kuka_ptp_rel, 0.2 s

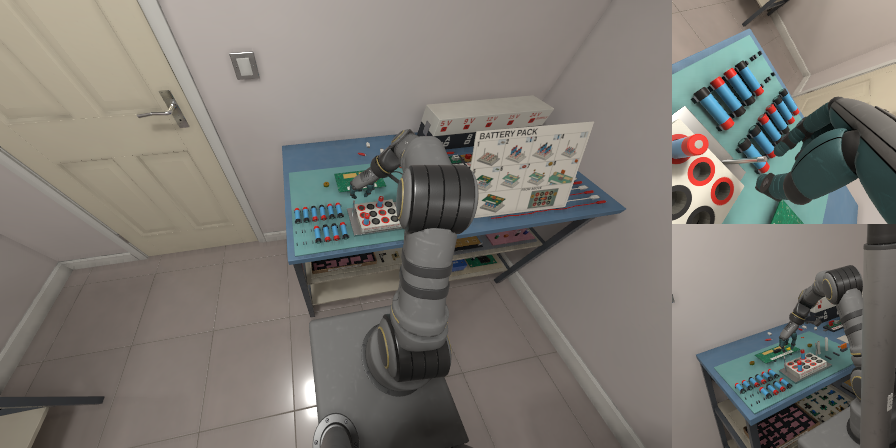R joints 5 24 -14 94 -135 -68 50, 503 -24 131, 23 -7 -97, 3 100 -6, 13, tips 13 21 105, 13 56 106, 5 37 61. Torso joints 487. Base. Camera 13 145 651, 60 -11 -79, -18 -98 0

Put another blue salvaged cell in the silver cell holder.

PTP_REL {A1 -4.72, A2 6.32, A3 0.09, A4 -6.94, A5 -4.25, A6 -5.76, A7 13.40}
SET_index({index_x -1.0, index_y 0.1, index_z 0.0})
SET_middle({middle_x 0.3, middle_y -0.3, middle_z 1.3})
